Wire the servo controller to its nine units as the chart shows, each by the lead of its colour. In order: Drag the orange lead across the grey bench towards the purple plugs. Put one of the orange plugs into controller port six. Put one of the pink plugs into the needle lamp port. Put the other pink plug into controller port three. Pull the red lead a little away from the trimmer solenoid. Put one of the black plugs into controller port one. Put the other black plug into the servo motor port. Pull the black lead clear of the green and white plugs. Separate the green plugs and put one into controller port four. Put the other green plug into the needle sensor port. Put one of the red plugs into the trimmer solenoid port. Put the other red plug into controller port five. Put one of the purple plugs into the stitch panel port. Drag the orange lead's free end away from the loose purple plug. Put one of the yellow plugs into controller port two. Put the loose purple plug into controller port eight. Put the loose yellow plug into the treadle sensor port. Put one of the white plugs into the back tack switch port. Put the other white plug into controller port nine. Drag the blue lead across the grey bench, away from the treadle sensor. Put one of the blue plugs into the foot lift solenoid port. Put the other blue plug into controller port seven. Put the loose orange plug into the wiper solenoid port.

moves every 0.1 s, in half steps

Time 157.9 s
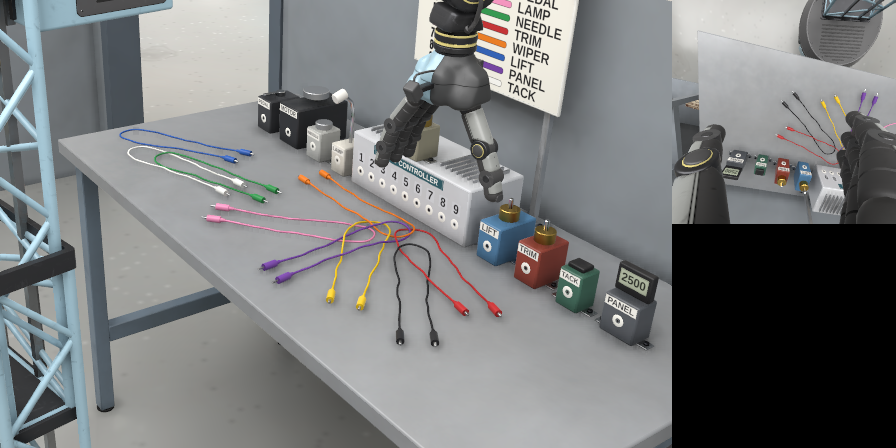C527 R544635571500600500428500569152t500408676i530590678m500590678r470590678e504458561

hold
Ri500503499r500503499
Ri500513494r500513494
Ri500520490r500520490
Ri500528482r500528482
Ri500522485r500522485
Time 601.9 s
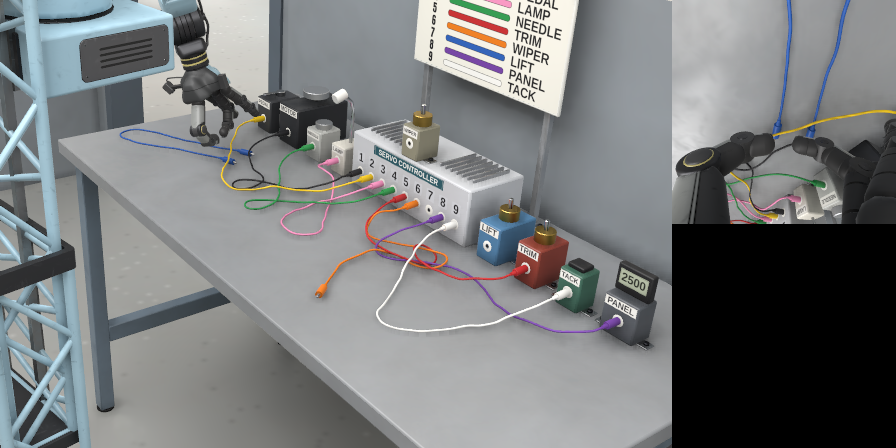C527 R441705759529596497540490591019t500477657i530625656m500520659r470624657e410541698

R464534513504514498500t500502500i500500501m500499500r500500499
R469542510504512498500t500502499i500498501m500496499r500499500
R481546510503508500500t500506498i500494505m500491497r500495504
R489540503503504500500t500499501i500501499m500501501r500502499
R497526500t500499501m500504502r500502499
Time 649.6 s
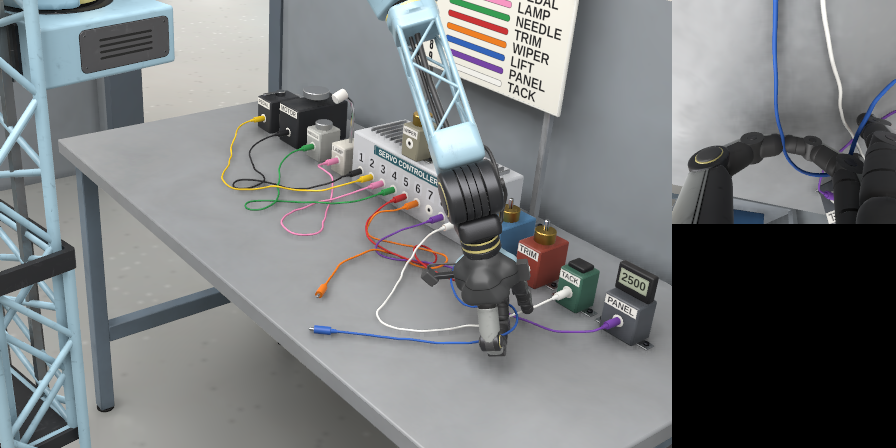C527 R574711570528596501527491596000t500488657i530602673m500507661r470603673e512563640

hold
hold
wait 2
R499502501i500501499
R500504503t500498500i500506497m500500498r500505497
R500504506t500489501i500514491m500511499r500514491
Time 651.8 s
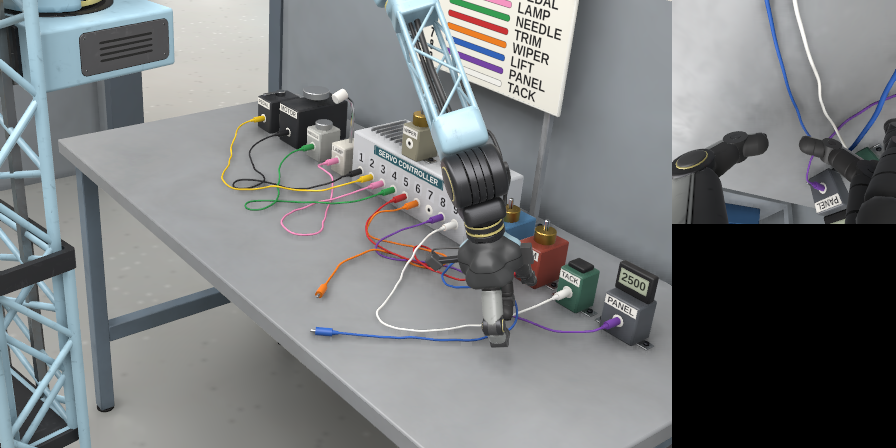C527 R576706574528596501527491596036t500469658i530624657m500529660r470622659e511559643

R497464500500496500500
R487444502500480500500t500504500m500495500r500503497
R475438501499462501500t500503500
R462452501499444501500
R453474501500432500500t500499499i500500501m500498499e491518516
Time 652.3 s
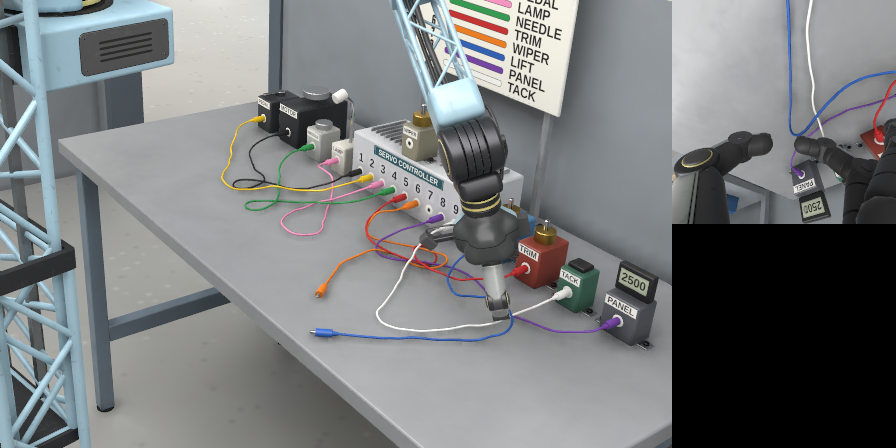C527 R571694575527596507502492600025t500474658i530624657m500522660r470621661e509552646

R450490501500426500500t500501498i500497503m500495498r500501499e493534510
R451496504500424500500t500501500i500500501m500499500r500504496e499532501
R449500503500424500500t500501500i500499501m500498500r500504497e499530501
R452498503500424500500i500501499m500502502r500505495e500536497
R451502504501424501500t500501501m500502501e499538499
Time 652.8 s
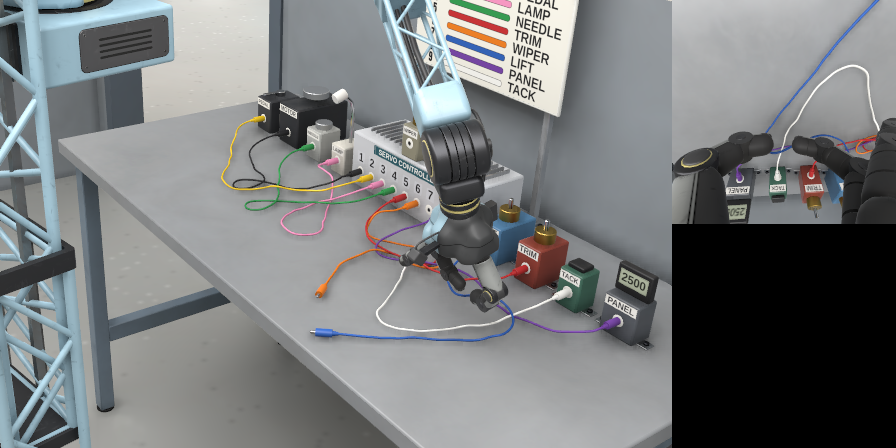C527 R558692576517596523439492579022t500475657i530622659m500520659r470622659e507560648

R449502503500426503500i500503497
R449504503500426503500t500501500m500501500
R452502503500426500500
R452504503501426501500i500504496e486540512
R452504503501426501500e481540518
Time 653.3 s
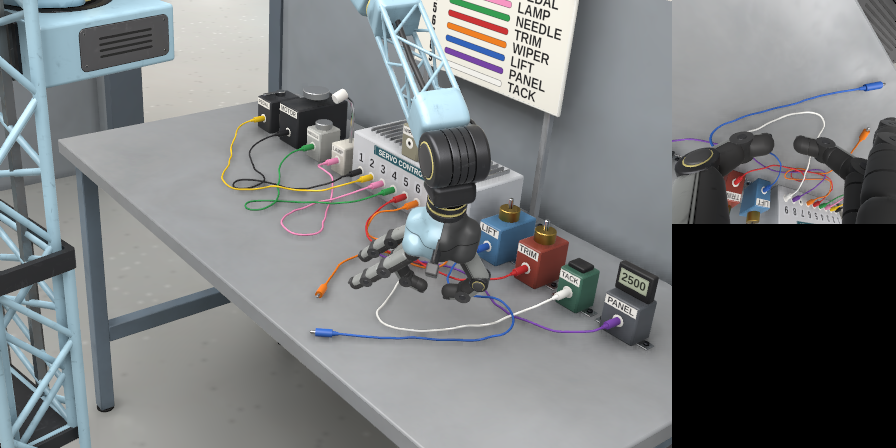C527 R545692577499596528403492523023t500476658i530622660m500522660r470625657e505569650

R451504504500424503500e477542520
R451504504499426501500i500504496e470536527
R451506504500426500500e466540529
R452506503501426501500
R452506503500426503500
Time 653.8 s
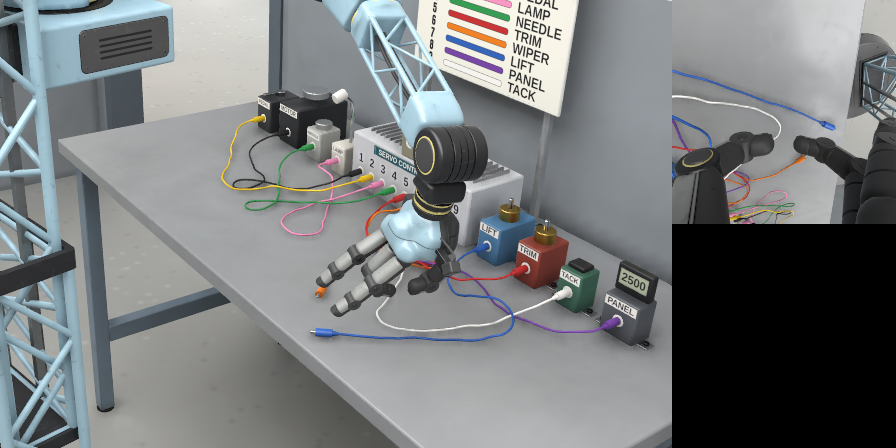C527 R531693578481596521411492456022t500476658i530622660m500522660r470625657e497580657

R452506503499426501500
R451508504499426501500e440544543
R452508505499426501500
R452510505499426501500
R453512504500428500500e426540544
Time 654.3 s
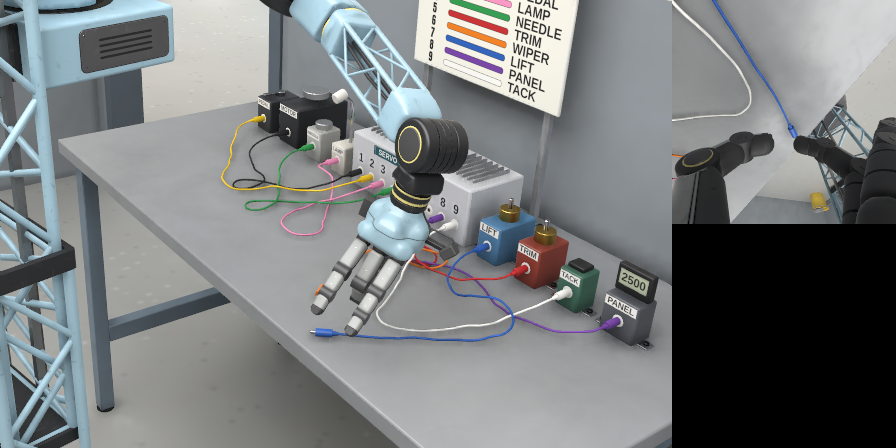C527 R519695578471596504458491409022t500476658i530622660m500522660r470625657e481589668

R456518504499436501500e427544536
R465524503499446501500e436542526
R479528503500468500500
R492528500500486500500
R499518499
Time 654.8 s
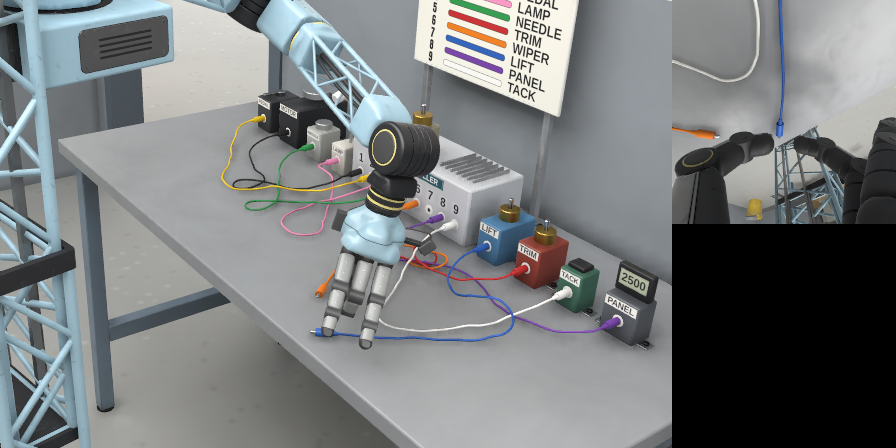C527 R511701578472596492497491400022t500476658i530622660m500522660r470625657e468598674

hold
R500500500
hold
hold
Re518472500
Re535446500
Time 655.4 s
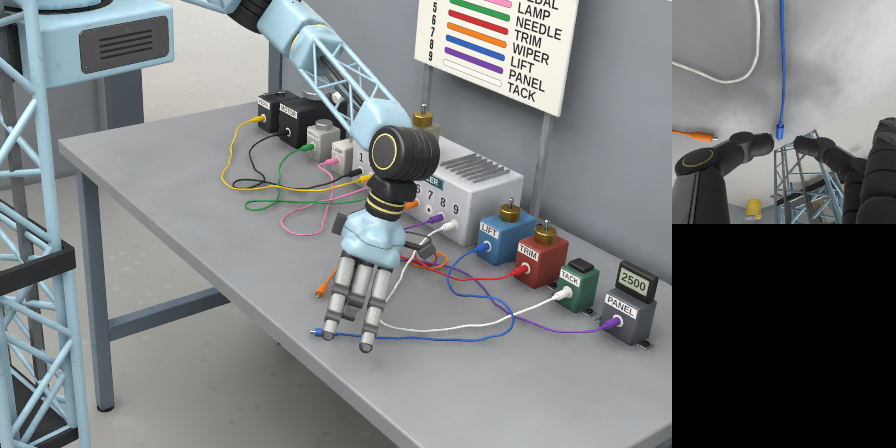C527 R511702578472596492497491400022t500476658i530622660m500522660r470625657e469597674

Re544434496
Re544434493
R500498500e543432491
Re542436486
Re542436484
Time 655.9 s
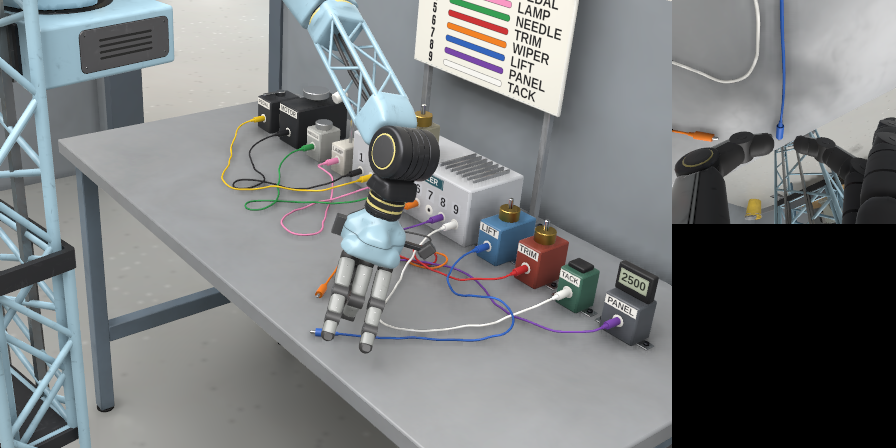C527 R511702578472596493497492400022t500476658i530622660m500522660r470625657e481580672

Re541436481
R501498499e540436479
Re541442472
Re540444471
Re538444470
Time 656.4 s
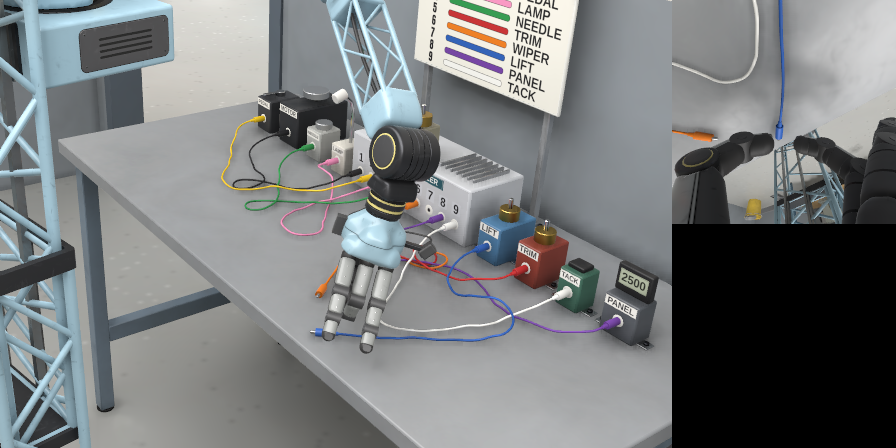C527 R511702578472596493497492400022t500476658i530622660m500522660r470625657e492564665

Re537442468
Re538446464
Re537450458
Re536452457
R500500500e534454456
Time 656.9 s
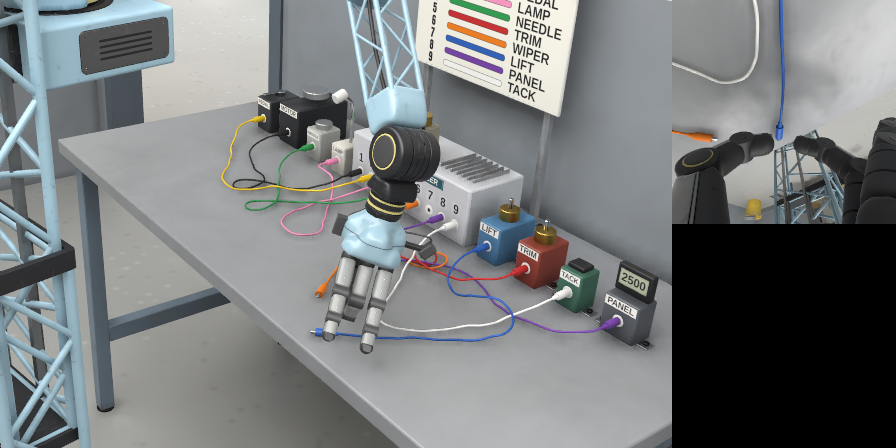C527 R511703578472596493497492400022t500476658i530622660m500522660r470625657e502550655

R501498499e533456454
Re531460453
Re521468468
hold
hold
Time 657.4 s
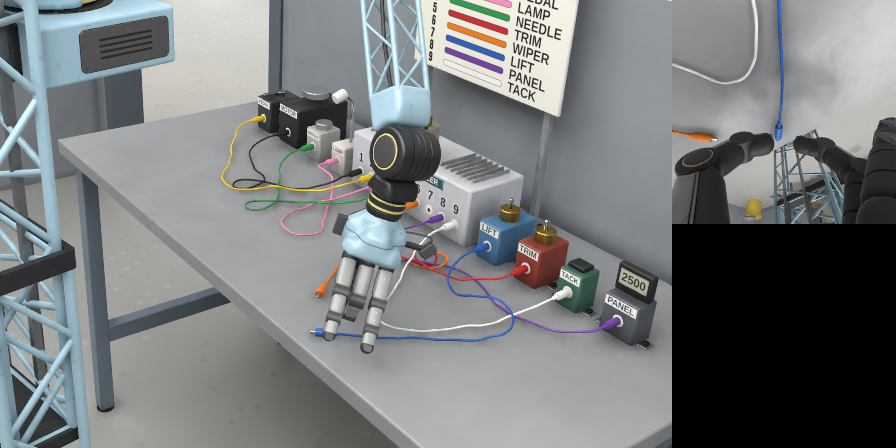C527 R511702578472596493497492400022t500476658i530622660m500522660r470625657e508541646

hold
R500500500500502500500
hold
R497502500500498500500
R490512502500492500500
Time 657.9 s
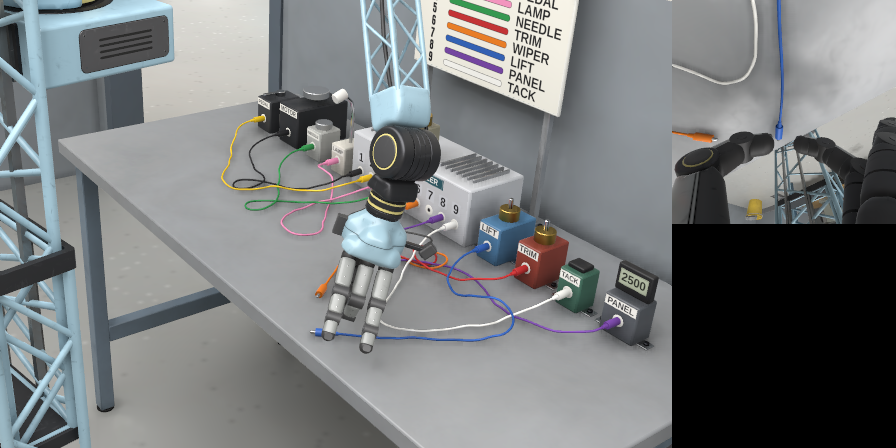C527 R511702578472596493497491400022t500476658i530622660m500522660r470625657e508541646

R482524502500486500500
R476536503500480500500
R473544503499478499500
R478548504499482499500
R486544501500488500500
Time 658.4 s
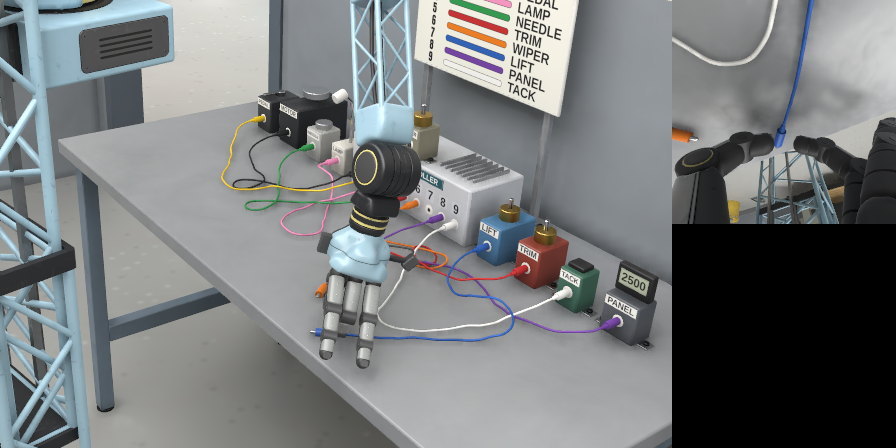C527 R505712579473596488513491401022t500476658i530622660m500522660r470625657e508548648

R494532500500494500500
R500520500
hold
R501508499t500499503
hold
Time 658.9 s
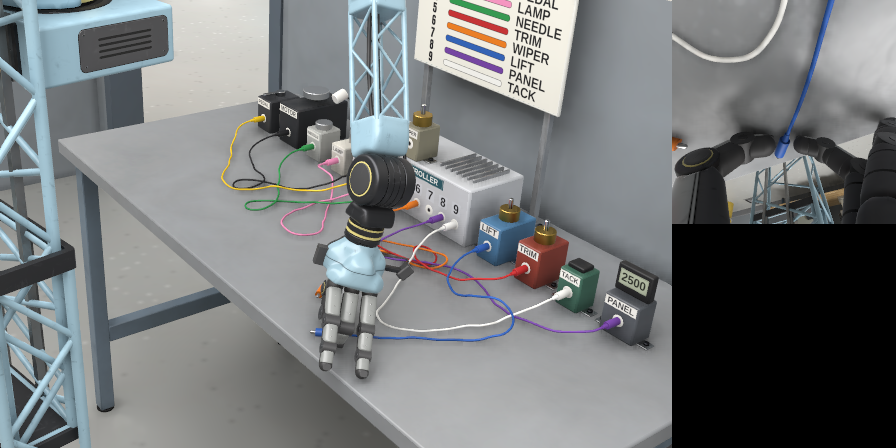C527 R505716579474596488516492402021t500478655i530622660m500522660r470625657e508551647

Rt500498504
Rt500499503i500503497m500498500
R501504499t500502502m500495500
R504504498
R504506498t500503502m500495500
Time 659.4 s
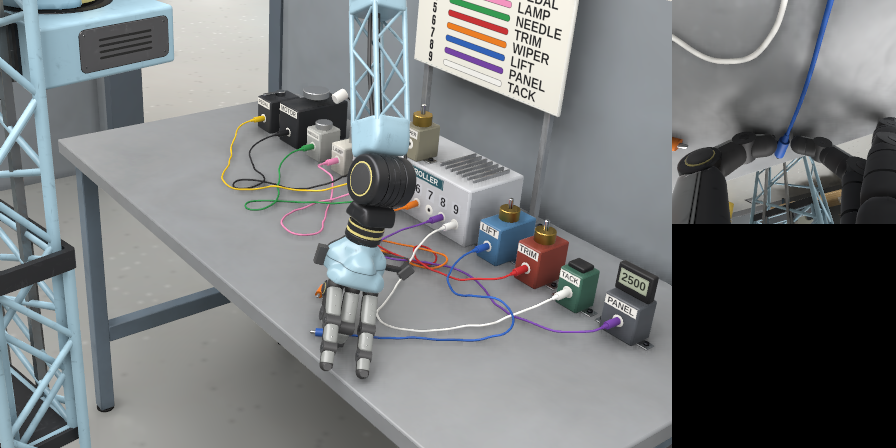C527 R505716579474596488516492402015t500480656i530621660m500518660r470625657e508551647

R501508499t500502502m500495500
Rt500502502m500495500
R500508497m500495500
Rt500500501i500503497m500495497r500499502
Rt500506498i500499500m500486492r500496504
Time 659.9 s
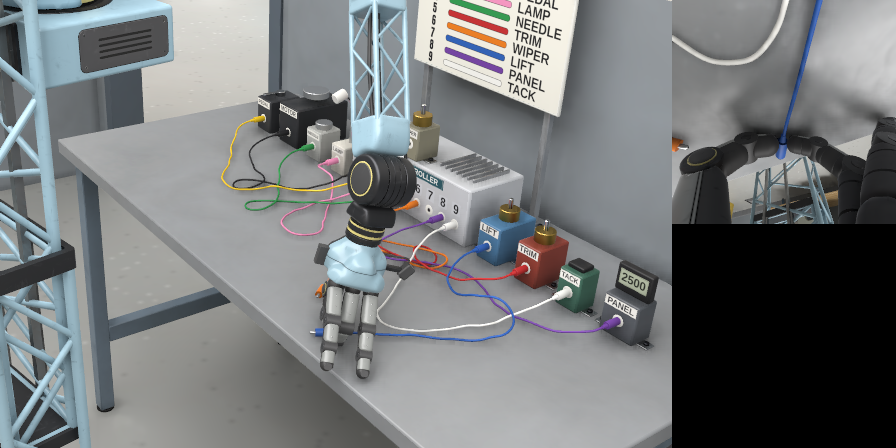C527 R505716579474596488516492402008t500482656i530620661m500513660r470625657e508551647

R500508497t500511494i500496503m500479485r500493506
Rt500512494i500494505m500479486r500493506
R500506497t500514494i500494505m500478487r500492506
Rt500513494i500494505r500492506
Ri500493505r500492506
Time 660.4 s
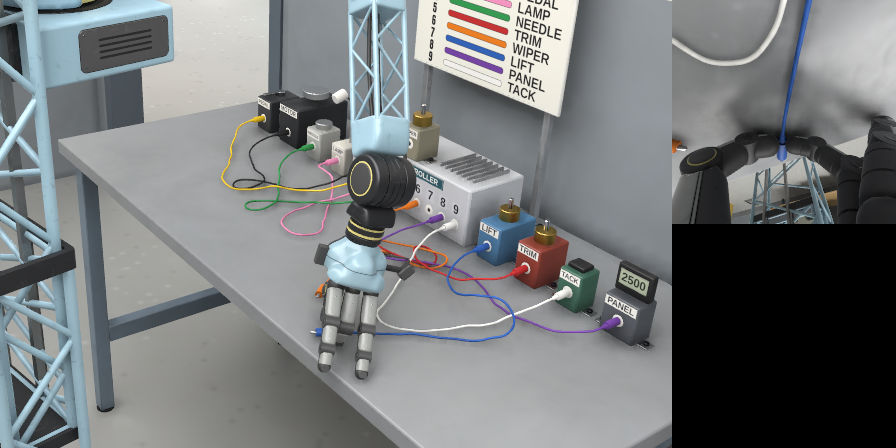C527 R505716579474596487516491402006t500482656i530615665m500511659r470614666e508551647

Ri500493505r500492505
Ri500508493r500512491
Ri500511491r500513490
Rr500513490
Rt500510495i500511491r500507493
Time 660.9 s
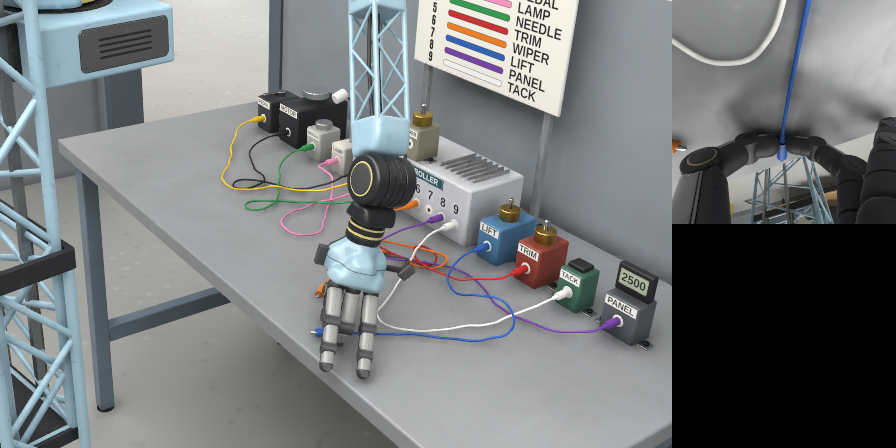C527 R505716579474596487516491402006t500482655i530623659m500512659r470622659e508551647

Ri500504496
Ri500500499
Ri500495505r500502499
Rr500500501
Rt500508496i500495505r500500501
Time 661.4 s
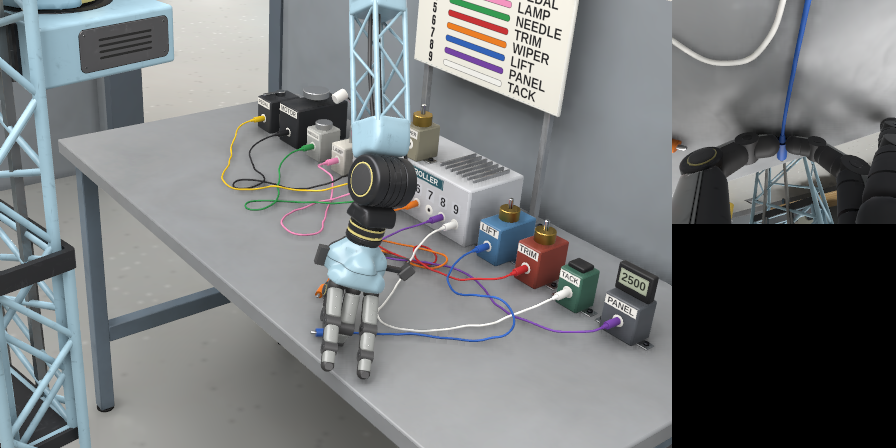C527 R505716579474596488516492402006t500482655i530621660m500511659r470627655e508551647

Ri500498502
Ri500501499r500500499
Rt500509496i500503497r500502498
Rr500503497
Rt500508497i500505495r500505495
Ri500505495r500504496
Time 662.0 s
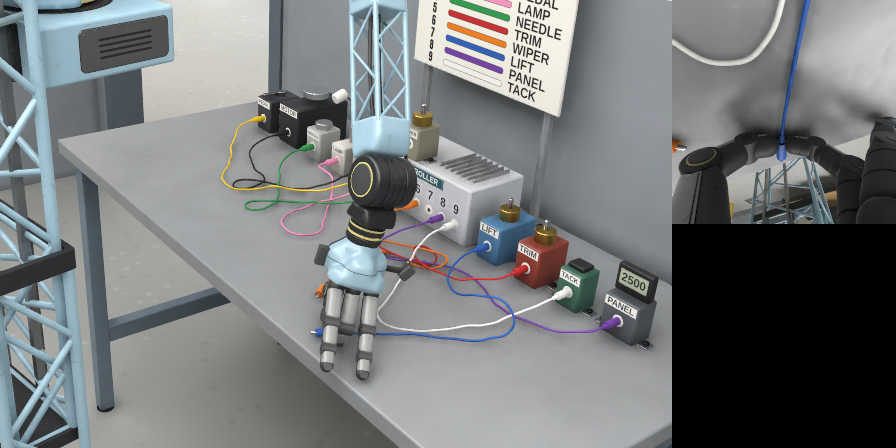C527 R505716579474596488516492402006t500482655i530619662m500511659r470625656e508551647

hold
hold
hold
hold
Rt500507497
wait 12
R499488501
R500466503
R503432505500504500500
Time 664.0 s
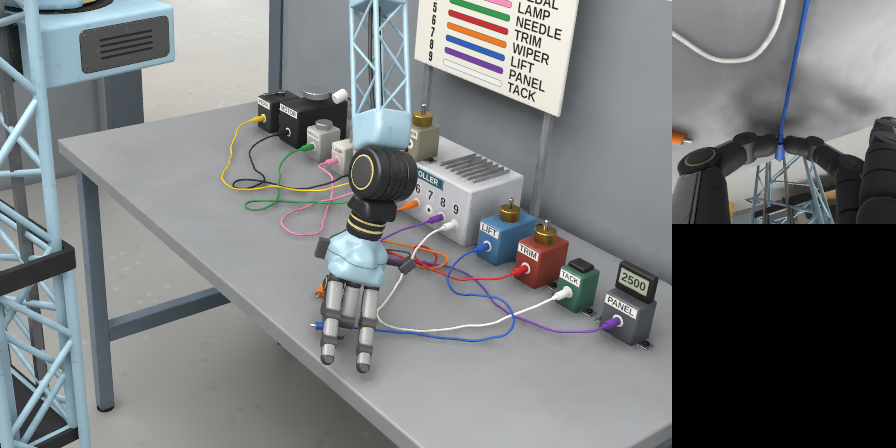C527 R505712579474596487515491402006t500480656i530619662m500509659r470626656e508549648

R508410512500512500500m500481487
R519412530501530499500
R529428548501548499500t500508497
R539448562503560497500
R540464566503564497500
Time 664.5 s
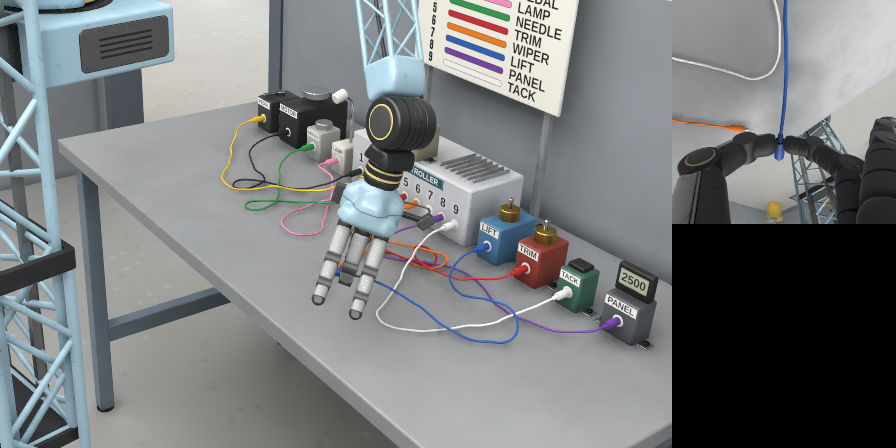C527 R512693590474597498478492403006t500480657i530619662m500509659r470626656e503531650

R540478569503566497500
R542484570501566496500
R541486571501566496500
R536488570503566494500
R532492572500566494500e482482514
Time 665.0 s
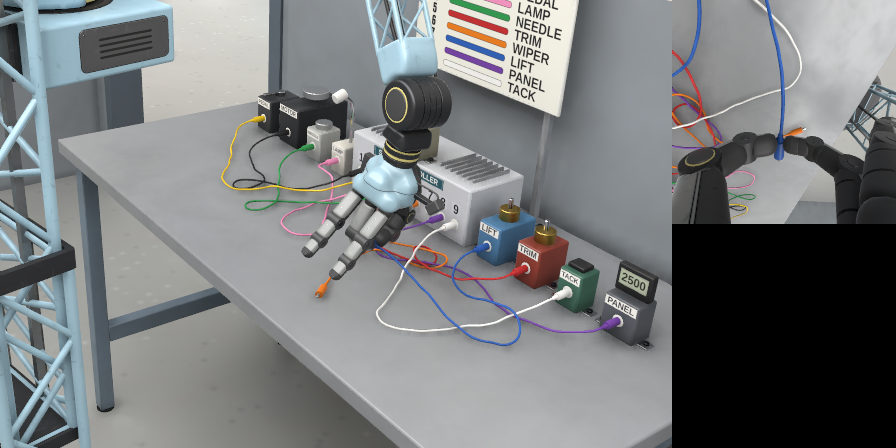C527 R522689609481597512426494432006t500480657i530619662m500509659r470626656e500525652

R531492573500566494500e477482520
R525494577500566494500
R520496577500566494500
R515498576498566496500
R513500579496566496500
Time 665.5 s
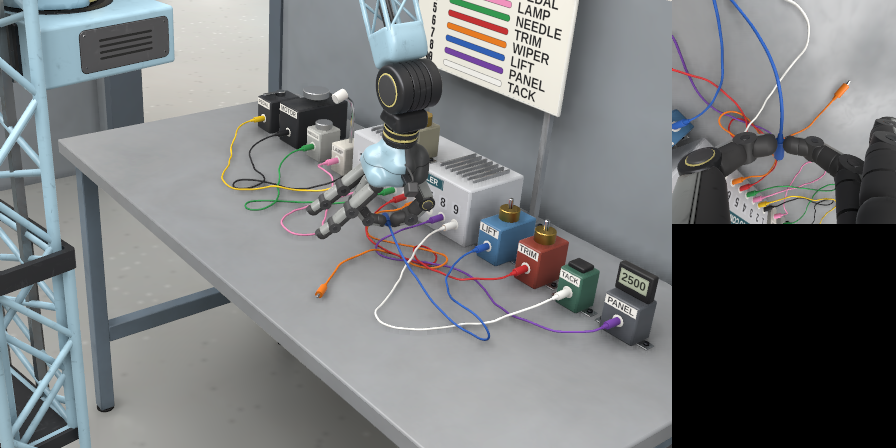C527 R529688629494598517401496487006t500480657i530619662m500509659r470626656e493520658

R509502580496566496500
R504506582497566497500
R504508582497566497500
R504512582497566497500
R504516576496560499500
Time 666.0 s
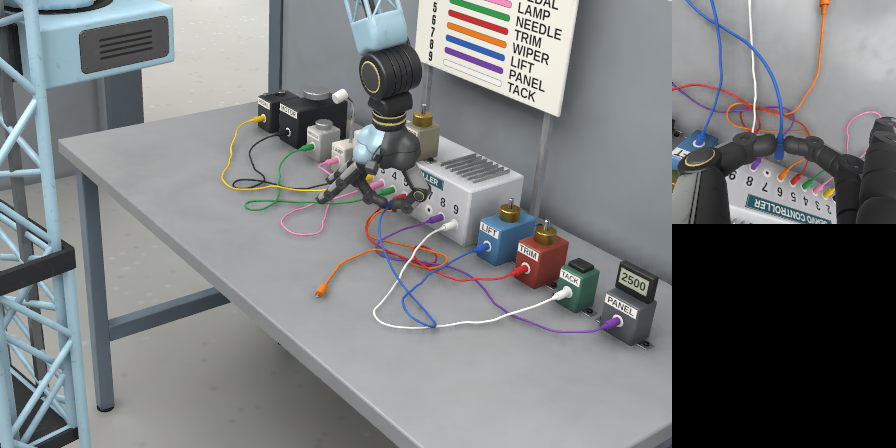C527 R530691650505599513411498546006t500480657i530619662m500509659r470626656e484517665

R504520568496554499500e492504509
R509528562497548500500e499516507
R517538561497542500500e495536517
R523548561499534501500e489554528
R537546558500522500500
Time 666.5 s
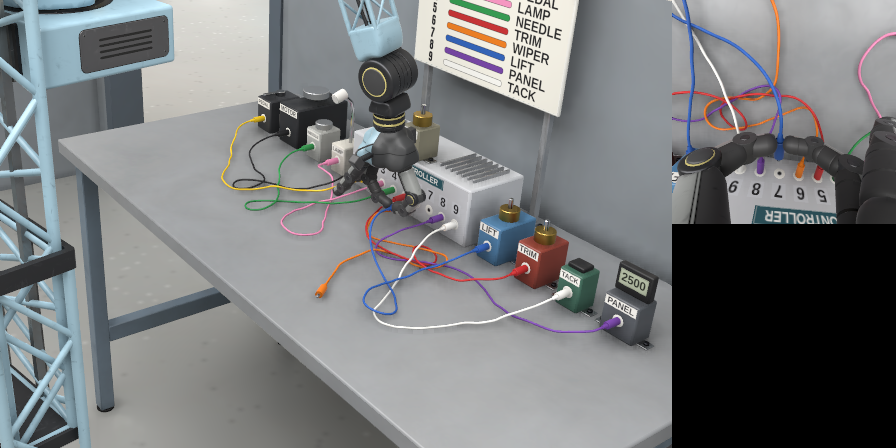C527 R534700666508599507435500576006t500480657i530619662m500509659r470626656e482524670

R549538550501510499500
R547526537501504499500
R531518525
R515508513
hold
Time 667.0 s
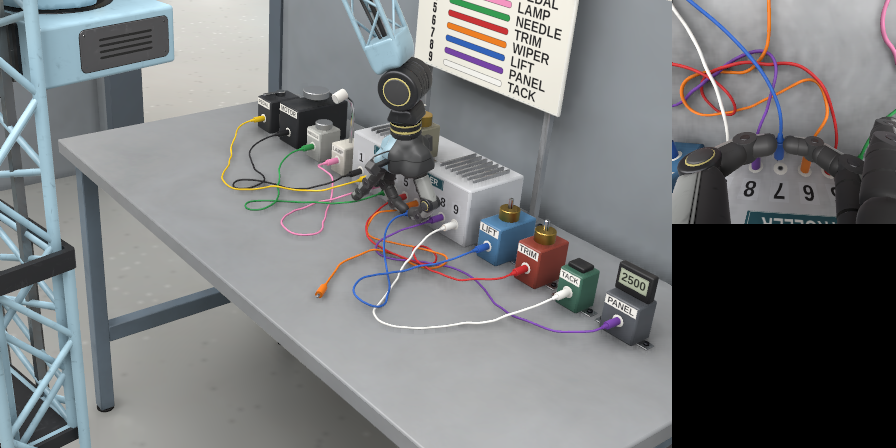C527 R543706673508599507437500578006t500480657i530619662m500509659r470626656e480536674

R503498500
hold
R501500501
R505504510
R509508516500498500500
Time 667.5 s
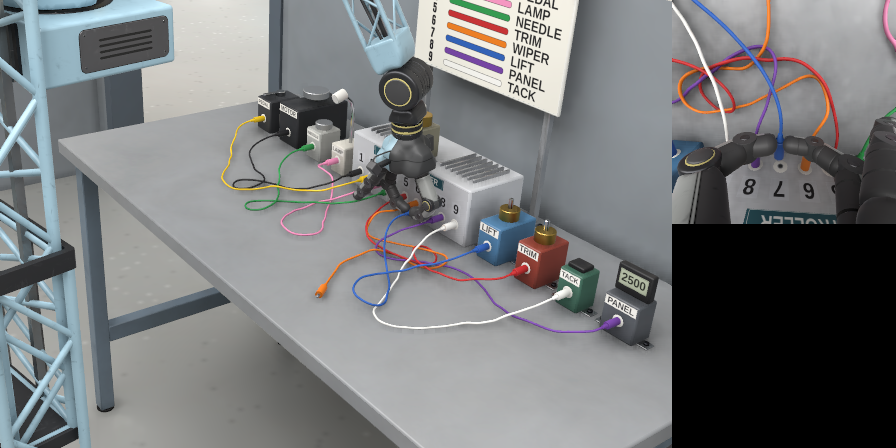C527 R544706675509599507437500578006t500480657i530619662m500509659r470626656e480537674

R511508518
R512504514
R509500508
R507498504501500499500
hold
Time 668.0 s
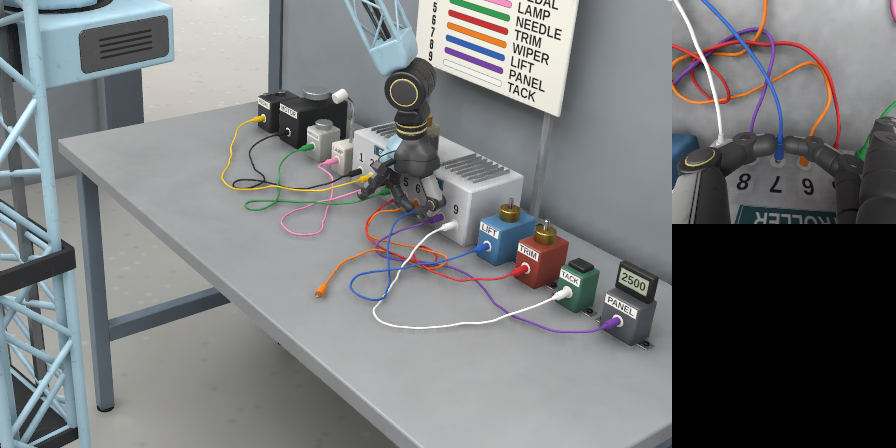C527 R546707677509599507436500577006t500480657i530619662m500509659r470626656e479540675

hold
hold
R501502501
R504506504
R504506504
R504504504
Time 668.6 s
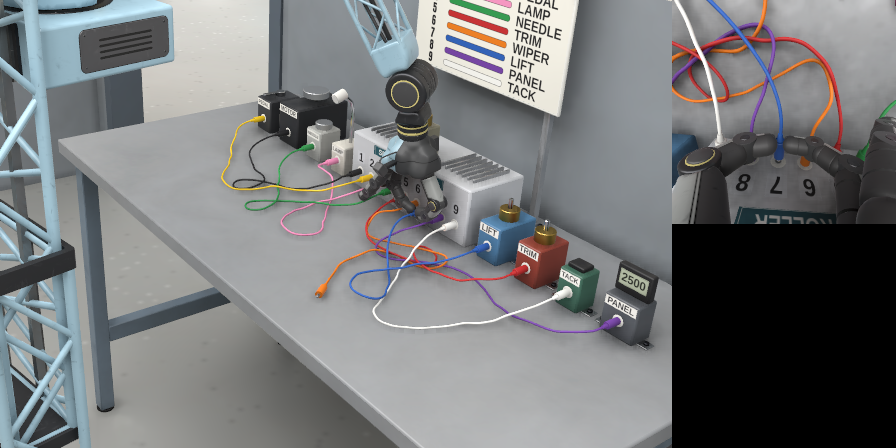C527 R547708678509599507436500577006t500480657i530619662m500509659r470626656e479541675

R506502505
R507502507
R509502508
R509504508
R509504508501498499500
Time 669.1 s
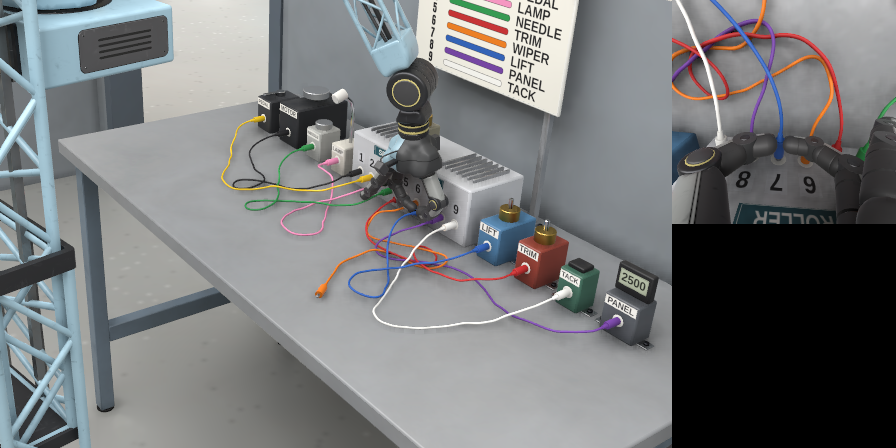C527 R548707678509599507437501577006t500480657i530619662m500509659r470626656e478542676

R510504509503498497500
R512504511505498497500
R512504511
hold
hold
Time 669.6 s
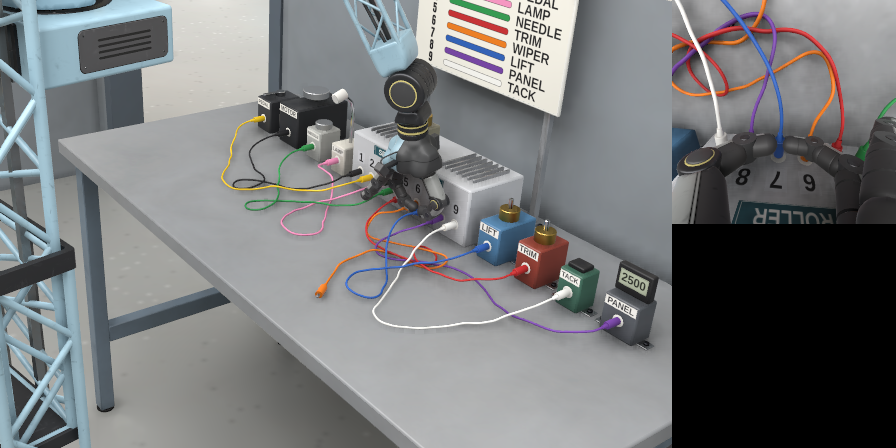C527 R548707679512599509436501577006t500479657i530619662m500509659r470626656e480540675

hold
R504502504t500503500i500506495m500509501r500501499
R503500500t500503501i500506494m500511502
R499500499i500507493m500513502
R496502496503500500500i500506493
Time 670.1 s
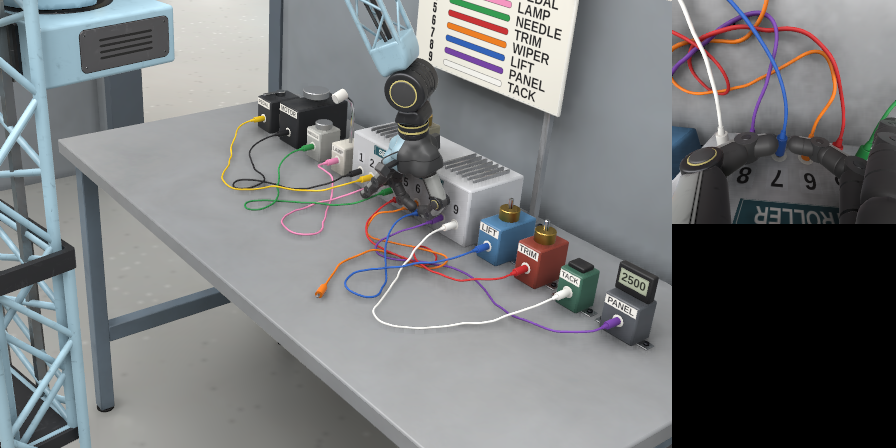C527 R548707679512599509435501576012t500481658i530622660m500517660r470626656e480539674

R496504496505502497500i500506495r500501499
R495506493507504493500i500505495r500499500e526484477
R492508488508504491500i500503497e524488479
R488510486510502492500t500499500i500499500m500499500e515494486
R491508486508502491500i500499501m500497499r500502498e503498497
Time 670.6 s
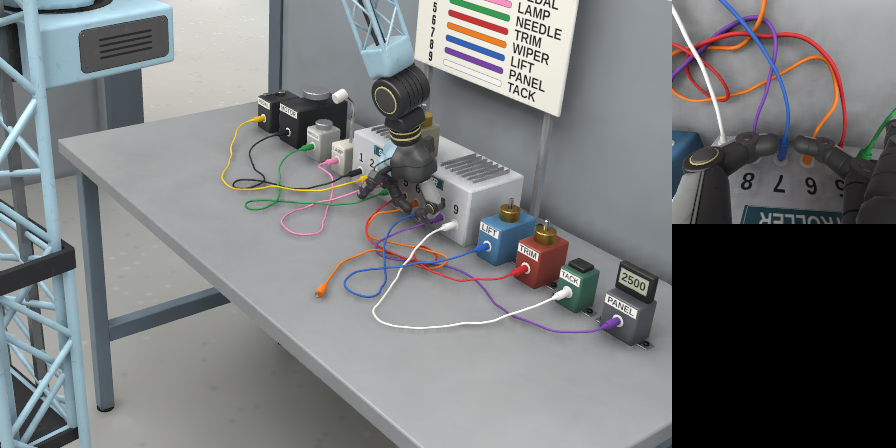C527 R547708677518597515437500577016t500482658i530625656m500521661r470621660e485536670

R494506489507502493500m500496499r500499501e499502501
hold
Rt500499501r500500499
Rt500498501m500499500
Rr500501499
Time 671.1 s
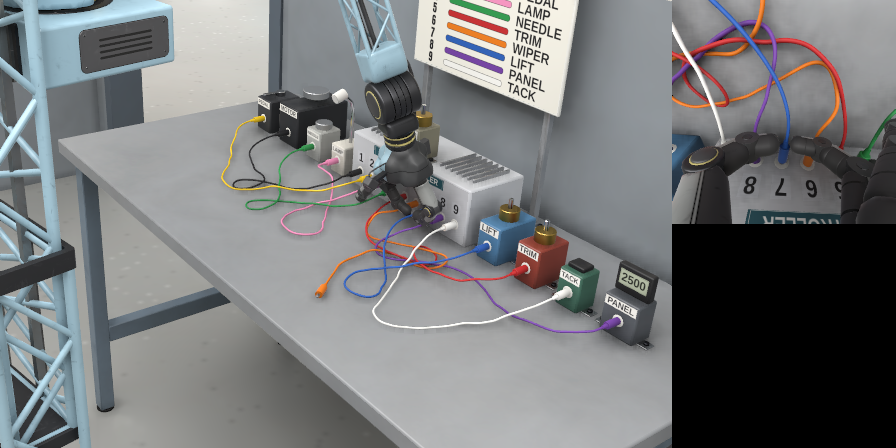C527 R546708676522596518438499578013t500482658i530625657m500518660r470621660e485536670

Rr500503497
Rt500501500m500498500r500505495
R501504499t500505500m500495500r500504496
R501504501
R500504503m500495500r500503497
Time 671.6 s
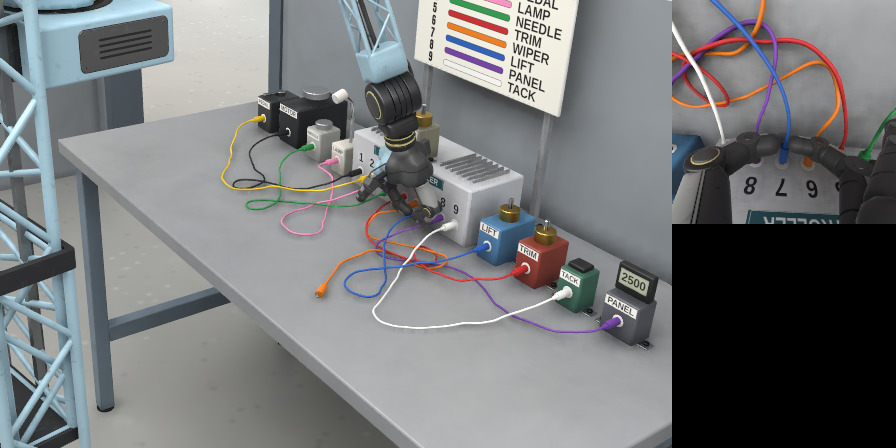C527 R547708676522596518438500578007t500484658i530625657m500514660r470622659e485536670

Rt500504500m500495500
R503502503t500504500m500495500
R507500504t500504500m500495500
R510500507t500505500m500499500
R513500509t500504497i500498502m500493496r500502498
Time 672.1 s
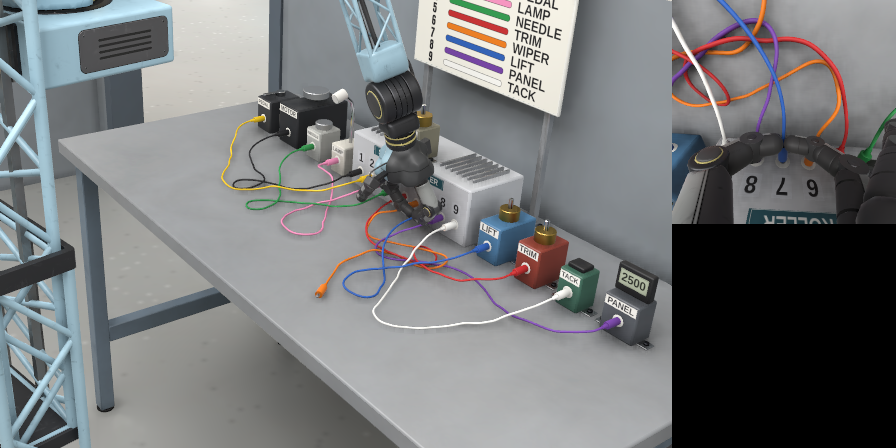C527 R547708676522596517438500578000t500487659i530625657m500510661r470622659e486536669

R516500512t500510494i500493506m500484490r500499501
R518500516t500515490m500475483r500495505
R518500516t500516489i500493506m500474481r500491507
Ri500492506r500490508
Ri500492506m500474482r500492506
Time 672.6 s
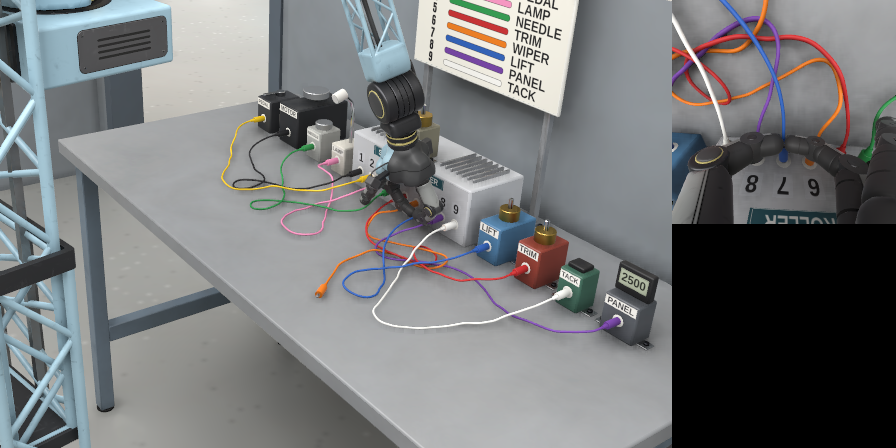C527 R547708676521596517437500578000t500487659i530618663m500511661r470621660e487535668

Ri500492506
Ri500492505
Ri500492505r500492506
Ri500492505
Ri500492505
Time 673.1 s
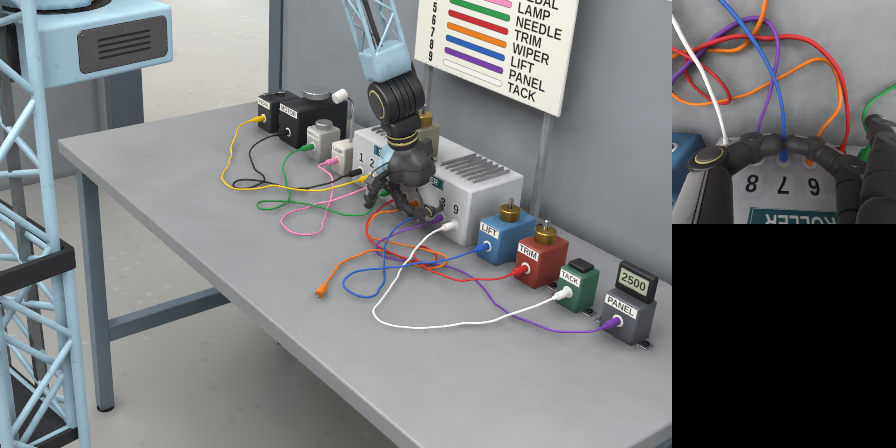C527 R547708676521596518438499578000t500487659i530609669m500511661r470621660e487535668

Ri500492505
Ri500492505
hold
R514500518
R512500519i500497501
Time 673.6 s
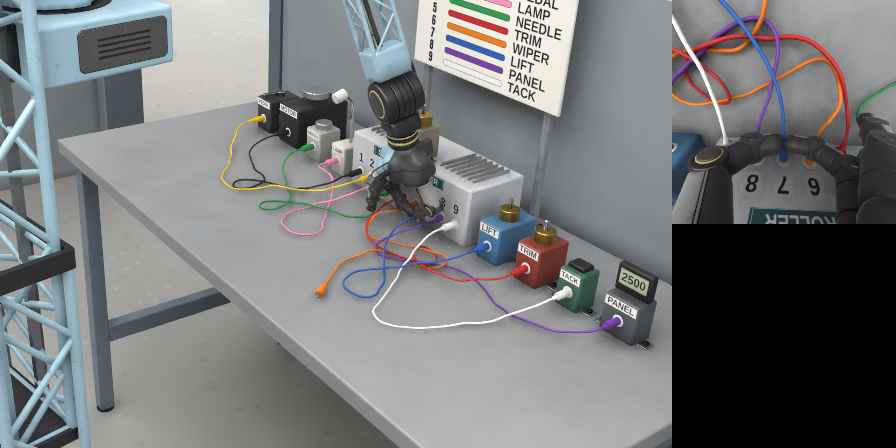C527 R547708676521596518438499578000t500487659i530602673m500511661r470620661e487535668

R514500521
Rr500492506
R511502515i500496502
hold
hold
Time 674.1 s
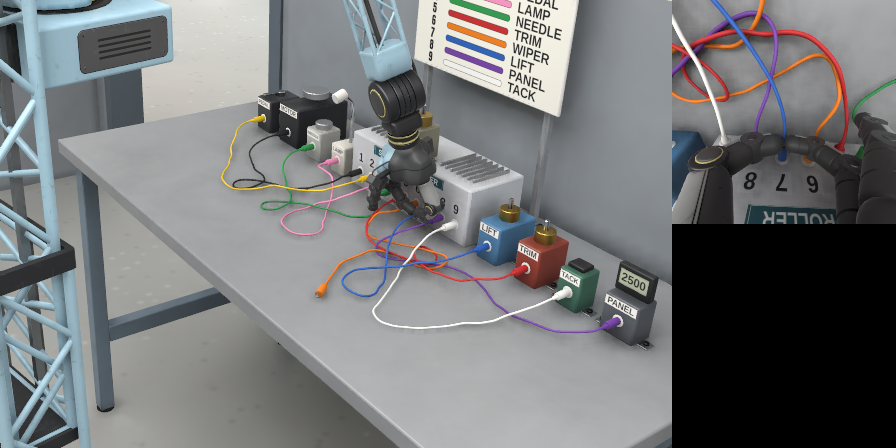C527 R548708677521596518437499578000t500487659i530599675m500511661r470618662e487535668

hold
R507502507i500497501r500495504
R503500503t500512492i500503498m500480486
R501500501t500500497i500515491m500495494r500501499
R499498499t500491499i500520488m500509498r500504497
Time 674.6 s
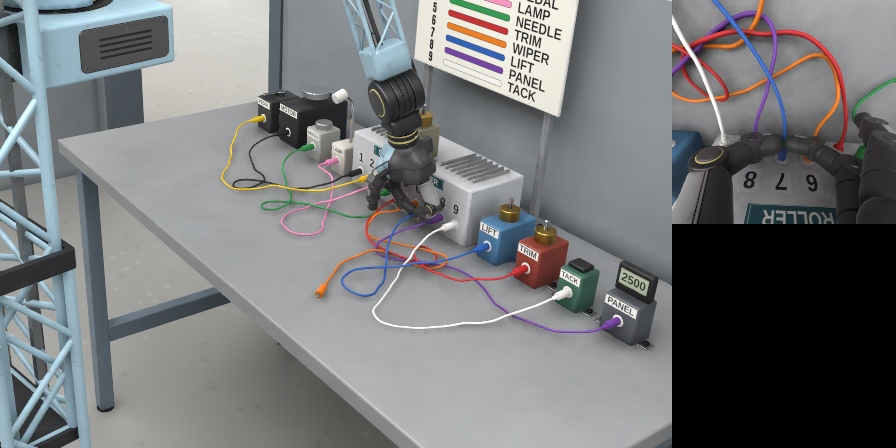C527 R548707677521596518437499578000t500487658i530601673m500510661r470618663e487535669

R496486496t500488499i500520486m500513499r500504496
R488466492t500488500i500518485m500514501r500506495
R475438486t500493500i500508493m500507501r500503497
R465418482t500498501i500504497r500505496
R461414484i500503497r500502498
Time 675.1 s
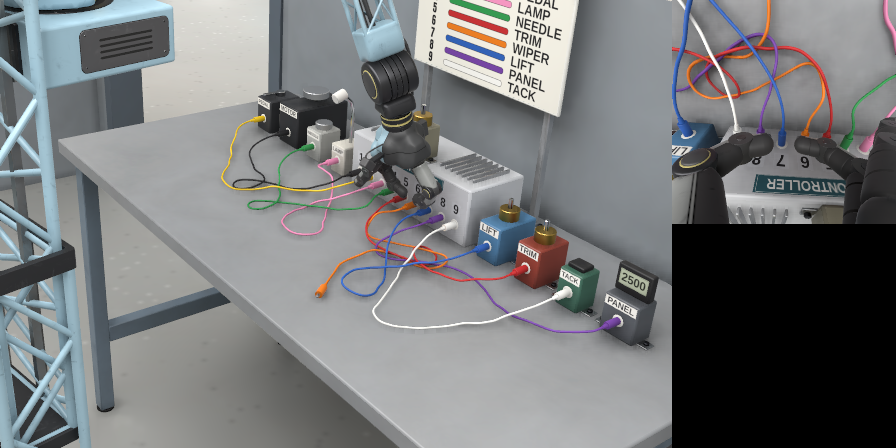C527 R543696675522596518437500578024t500475657i530622659m500523660r470624658e481524670

R464424486i500503497
R472444489i500502498
R481464494r500502498
R490484496
R496496499
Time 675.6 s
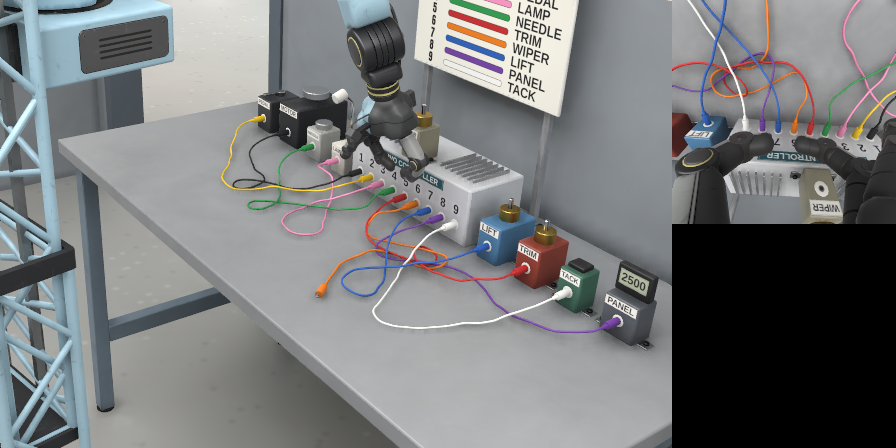C527 R537682672522596518437500578024t500476658i530624657m500523660r470622659e476510669

hold
hold
R497502492500510500500
R489504482500524500500
R480508466501540501500
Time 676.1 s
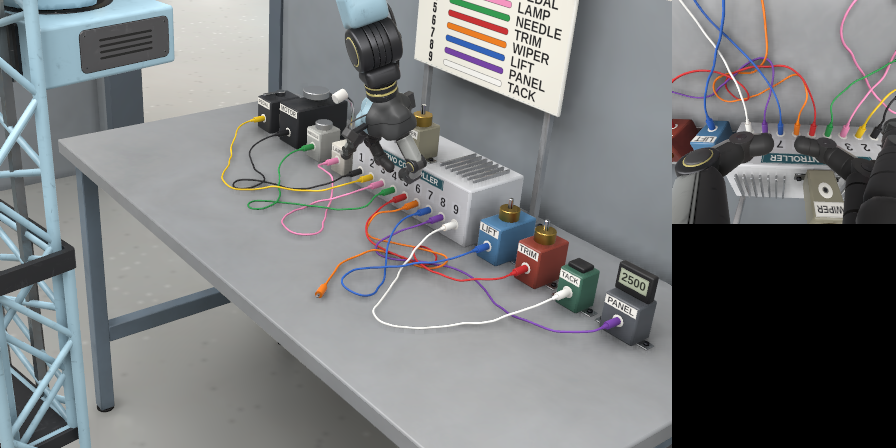C527 R536683670523596516444500583024t500476658i530624657m500523660r470622659e475510669

R472510453501554501500
R467512446501564501500
R464512444503570500500
R464514441503572500500
R464514441503570500500
